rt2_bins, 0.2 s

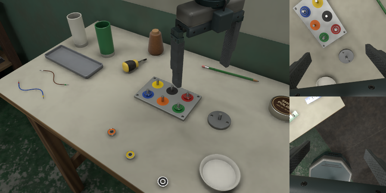R 711 4 1017, 0 0 -100, 0 -100 0, 128. L 669 584 933, 0 0 -100, 97 26 0, 128. Camera 453 177 1293, 13 70 -70, 97 -23 -5

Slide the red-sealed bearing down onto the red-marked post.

0 128 128 128 128 128 128 0 128 128 128 128 128 128 0
